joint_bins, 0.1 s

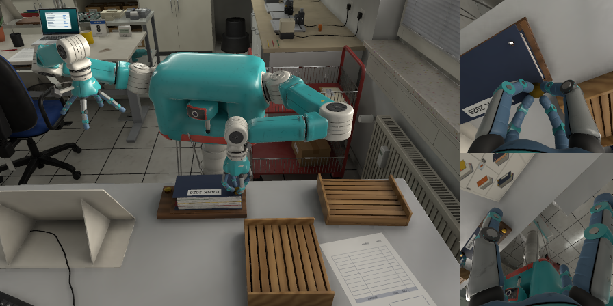R joints 100 84 -57 116 -58 107 51, 357 -302 1063, -1 2 -100, -98 -19 1, 126, tips 0 -72 124, 96 0 109, 0 72 124, -96 0 109. L joints 86 57 -72 120 -88 87 -159, 397 170 851, 1 0 -100, -51 86 -1, 20, tips 0 18 121, 16 0 121, 0 -16 121, -16 0 121. Torso joints 326. Base. Camera 1230 325 1583, -80 -17 -57, -19 98 -2

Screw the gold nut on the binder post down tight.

128 128 128 128 128 128 128 255 128 128 128 128 128 128 128 128 128 128 128 128 128 128 128 128 128 128 161 86 128 128 128 129 128 128 128 127 128 128 128 128 128 128 128 128
